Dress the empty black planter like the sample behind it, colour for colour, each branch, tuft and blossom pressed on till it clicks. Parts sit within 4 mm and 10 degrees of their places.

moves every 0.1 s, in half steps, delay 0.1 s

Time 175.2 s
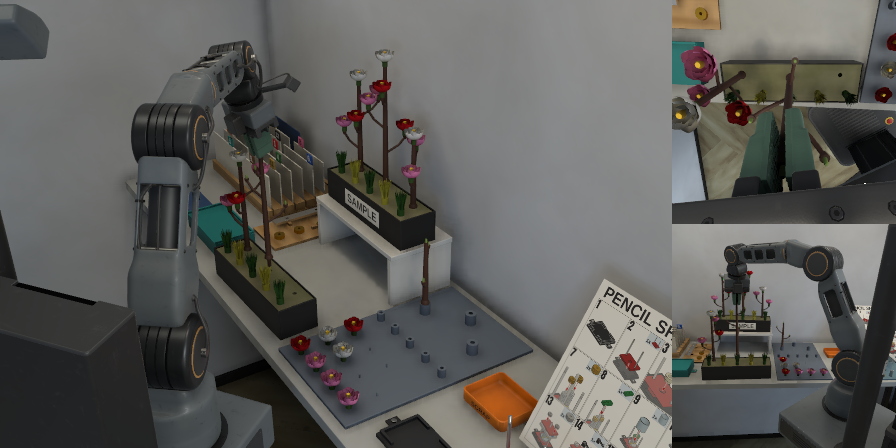C529 R457677636519597516566500425007e434628543

R500518502
R500518502
R500518500
R500520500
R500518500
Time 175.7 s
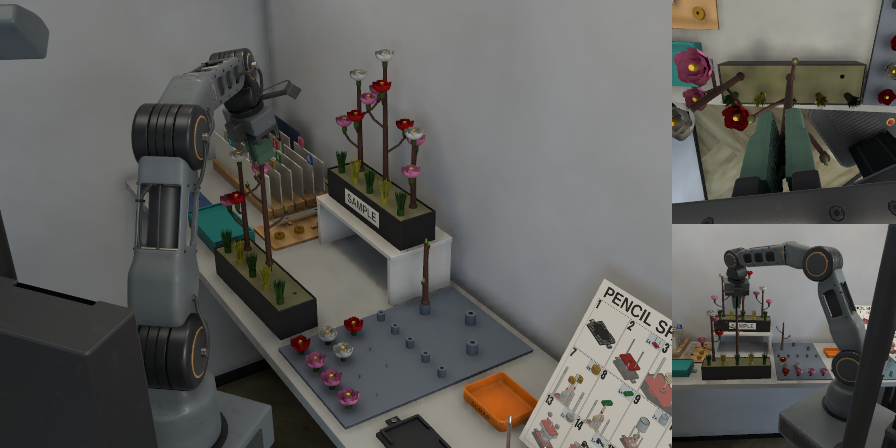C529 R457681636519597516566500425007e434629544

R500516500
R500518500
R500520500
R500526500
R502536502
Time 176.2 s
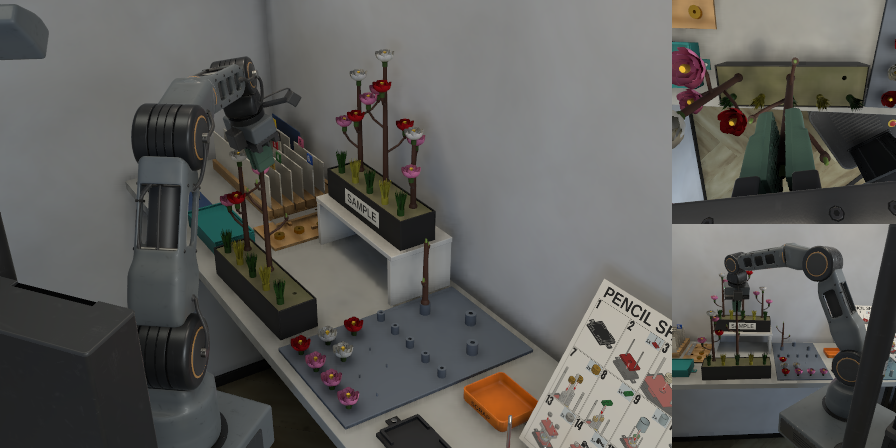C529 R457685635519597517566500425007e434628544

R502538502
R502534502
R501518504
R501502504
R502498502
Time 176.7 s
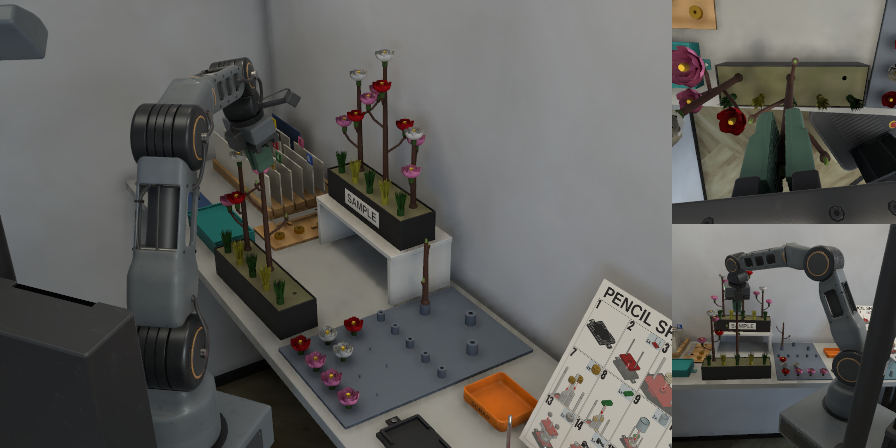C529 R457685635519597517566500425007e434628544

hold
hold
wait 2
R500502500
R500510500
R500520500
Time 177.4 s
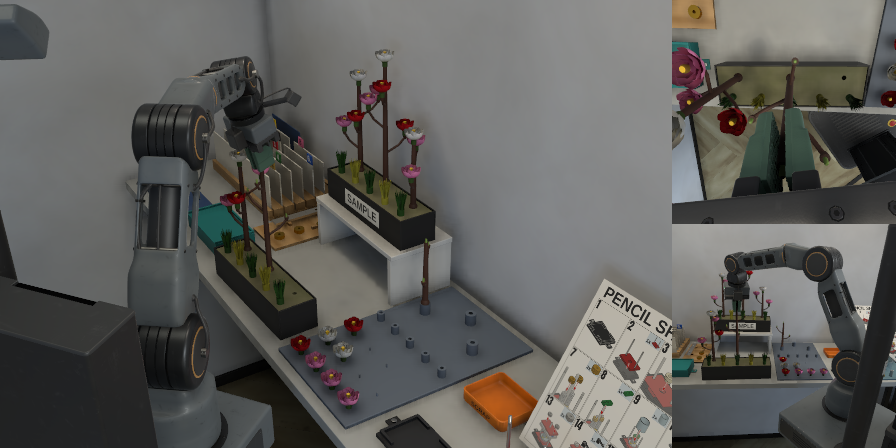C529 R457685636519597516566500425007e434629544

R500532500
R502542502
R501544504
R503540505
R501520504
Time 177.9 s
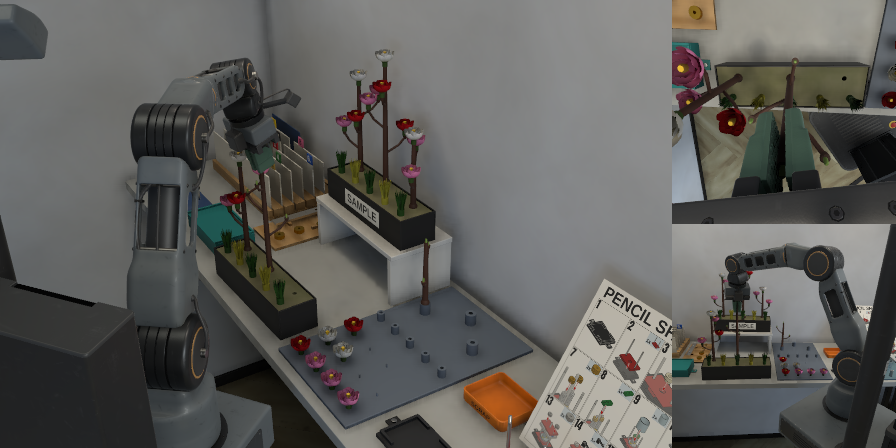C529 R457685635519597517566500425007e434628544

R501500504
R500496502
hold
hold
R500500500500500500500
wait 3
R500500500500500500540
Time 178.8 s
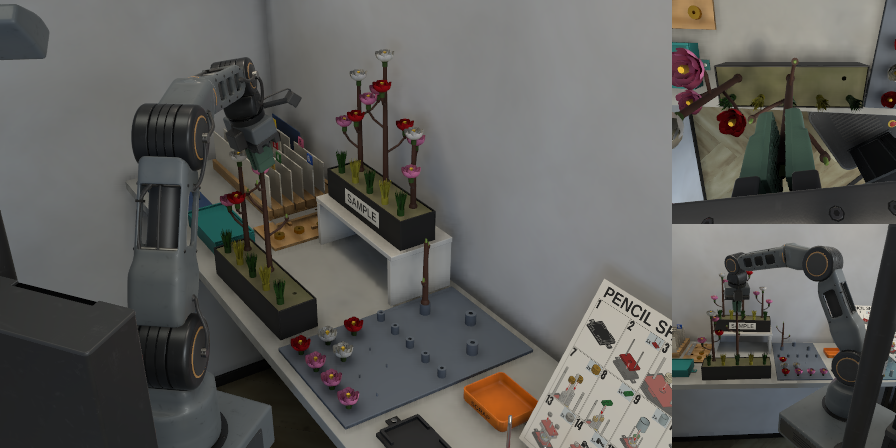C529 R457685635519597516566500425007e434628544

R500500500500500500540
R500500500500500500540
R500500500500500500540
R500500500500500500540
R500500500500500500534
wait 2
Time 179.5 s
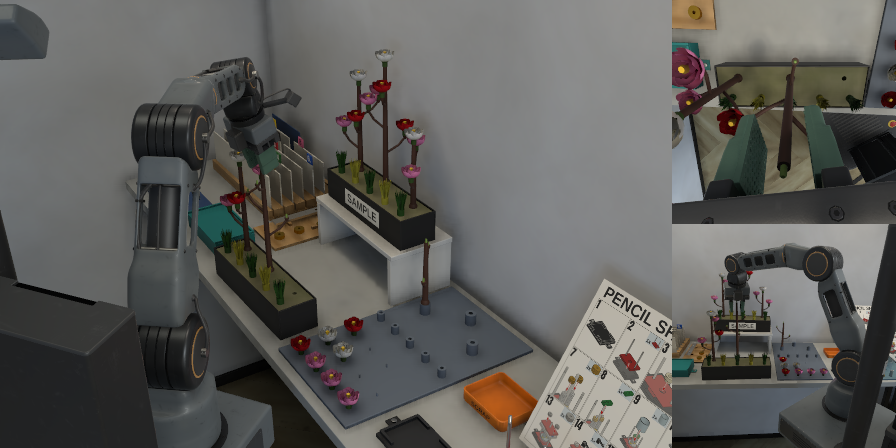C529 R457685635519597517566500425041e434628544

hold
hold
R500498500
R496482497
R493460495
R488448490500498500500
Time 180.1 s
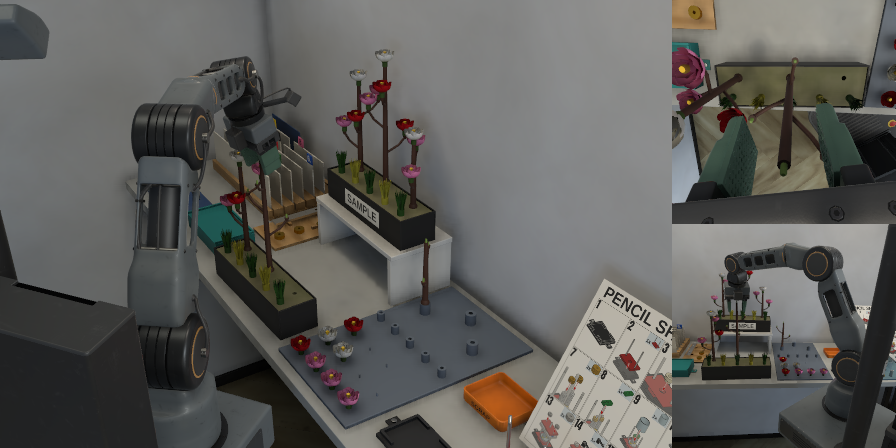C529 R457682635519597516566500425048e433628543

R485450485498496502500
R481464472498492502500
R477482457498486502500
R479508437497476504500
R486532424495468503500
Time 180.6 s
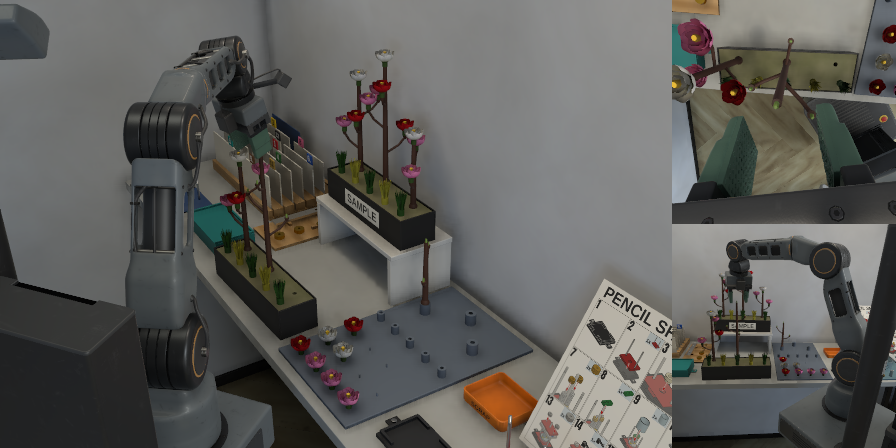C529 R453673629517597517570500429048e432625537

R497554418495460505500
R508566416493454505500
R521574421491448504500
R530576426491444504500
R535578431489442502500
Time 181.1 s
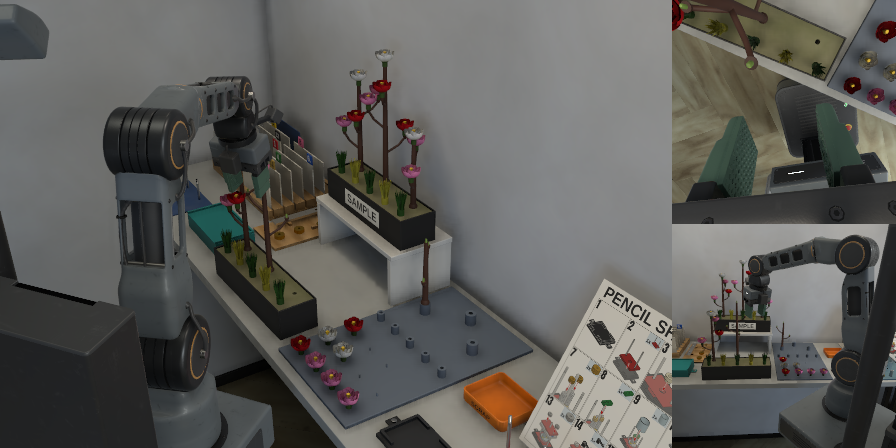C529 R453687609507598516591500459048e430621519

R539580432490442500500
R543580435490440500500
R545580435490440500500
R546580437488442498500
R546580437488444498500
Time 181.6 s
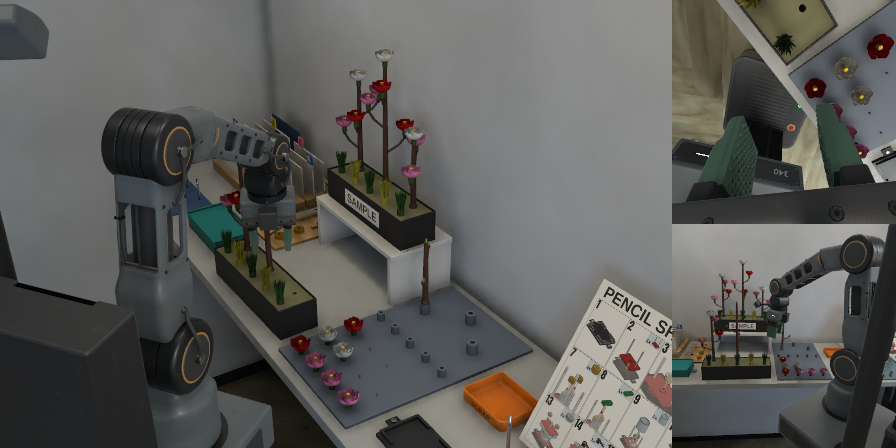C529 R463708591498600510599501511048e432621517

R548580440491448496500
R548582442493452497500
R544582441494458497500
R539582444495464495500
R531576453497474495500
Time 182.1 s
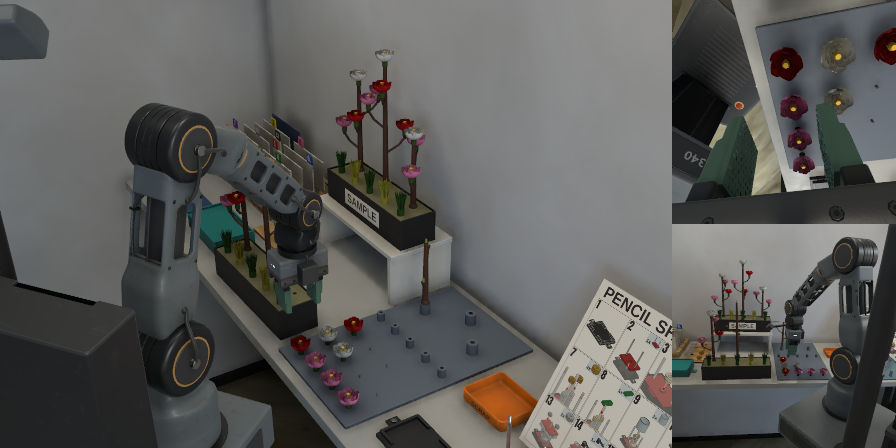C529 R476731574498600501583501555048e441623525

R520568467496486497500
R512554480
R506540491
R502522498
R500508500
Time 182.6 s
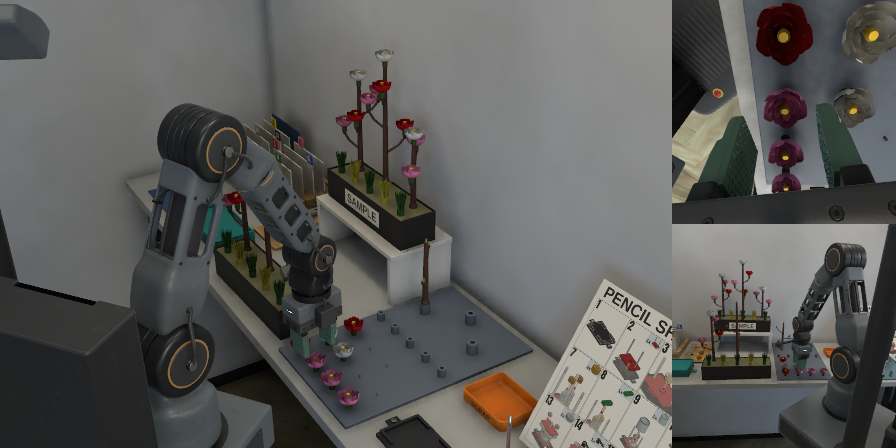C529 R480746568499600499578501563048e448626531

hold
hold
R500512500
R500524500
R500534500
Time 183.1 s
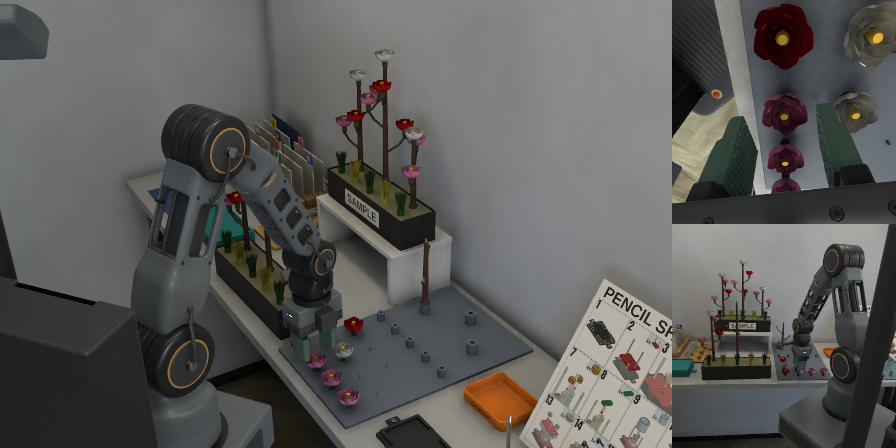C529 R480748568500600499578501562048e449627533

R502534500
R500528500
R500520500
R500510500
R500504500
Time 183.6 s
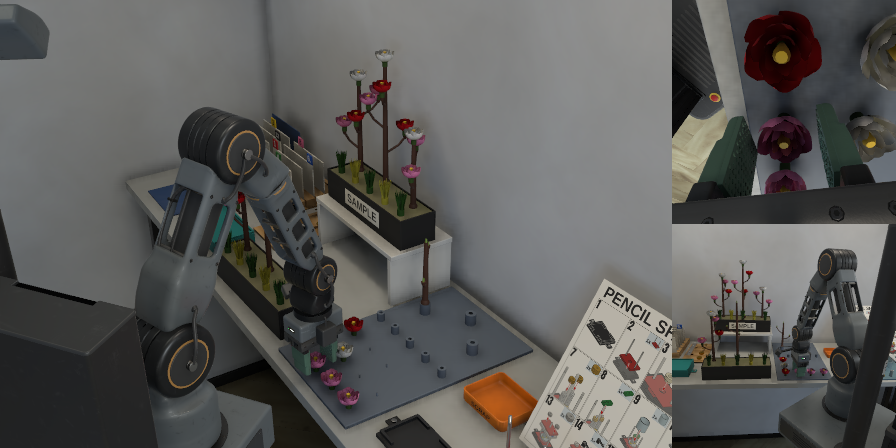C529 R480755568500600499578501562048e453630537

hold
hold
R500500500500500500478
hold
hold
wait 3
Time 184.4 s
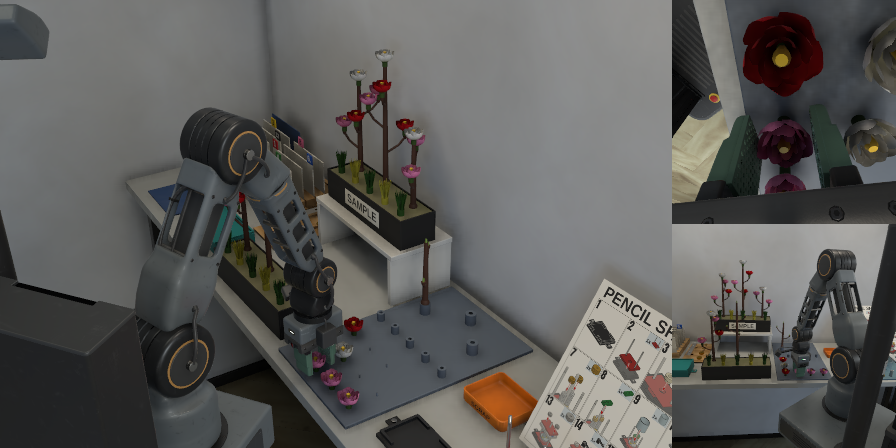C529 R480755568500600499578501562035e453630537

hold
hold
R500490500
R500470502
R496444509
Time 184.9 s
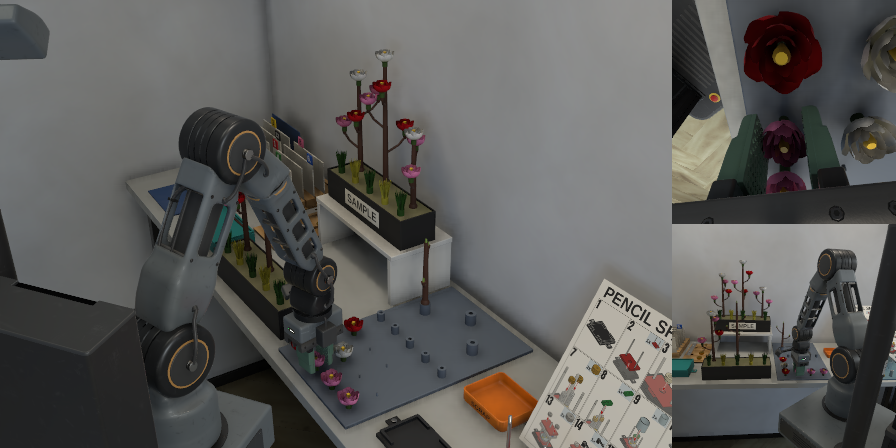C529 R480752568500600499578501562029e452629536

R490424522
R483410536500498500500
R479404545
R476402551
R474404554
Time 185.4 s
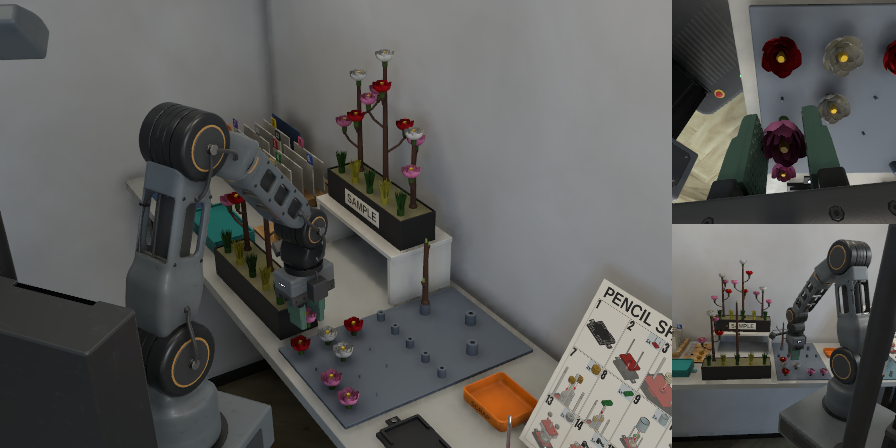C529 R476729577500600499578500563029e439623525

R469406557
R469406559
R468408561500498500500
R466410561
R464412562
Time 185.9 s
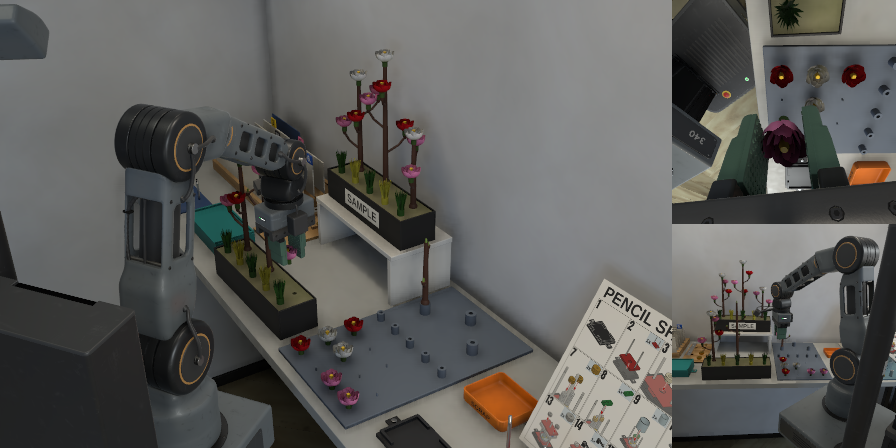C529 R468705592500600499577500564029e434621522

R464414564
R463416568
R462418570
R460420572500498500500
R458424572
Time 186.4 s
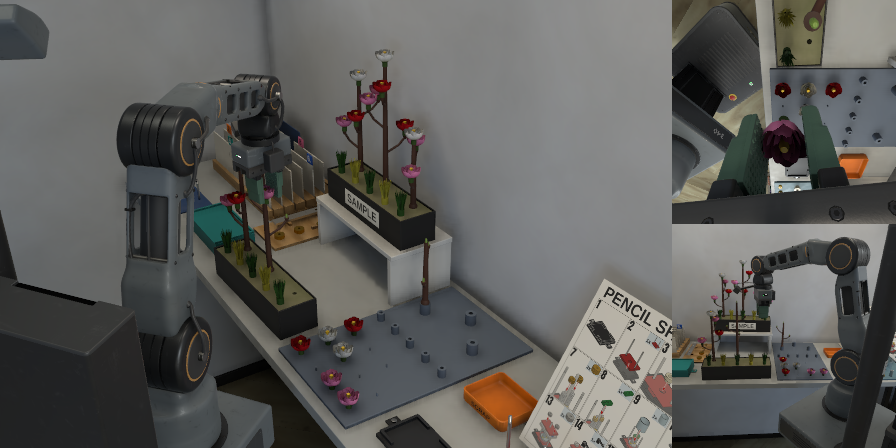C529 R458683610501600499577500564029e434623529

R457430575
R456436581
R458450584
R463470580502498502500
R470498572
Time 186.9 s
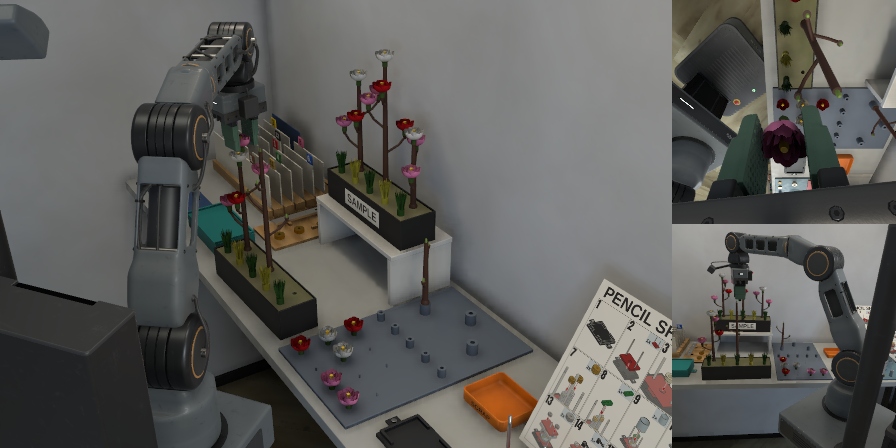C529 R447668630500600499576500565029e434630547

R482524562
R493554550500500500500
R506580536
R512590521
R517584509
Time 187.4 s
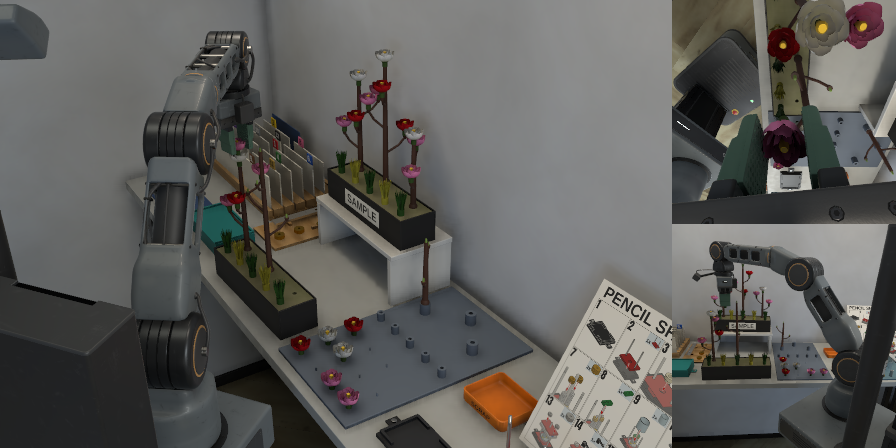C529 R445680641500600499576501565029e434637557

R514566503
R512548500
R506528499
R502512498
hold
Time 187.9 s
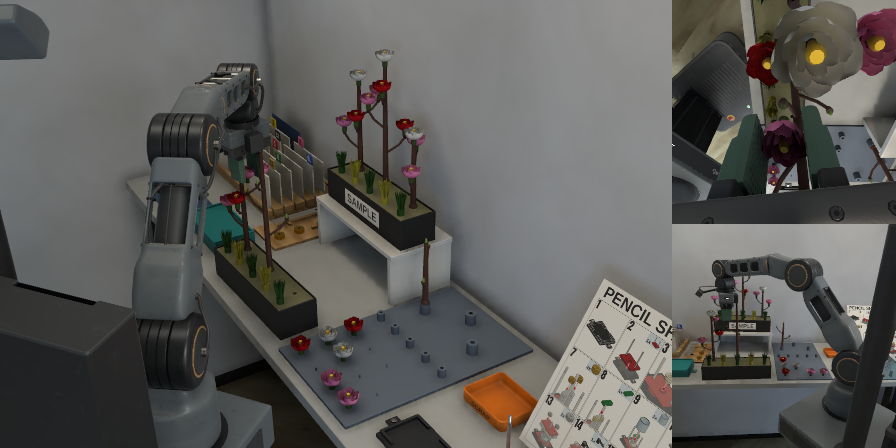C529 R448693641500600499576501565029e435638558

hold
R500510500
R500518500
R500520500
R500516500
R500516500
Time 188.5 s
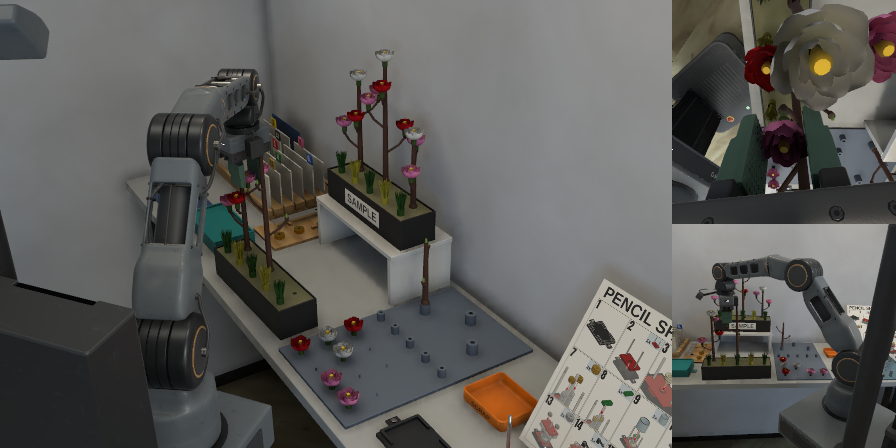C529 R447696641500600499576501565031e435638558

R502518500
R500524500
R500530500498500500492
R500528500
R502522500
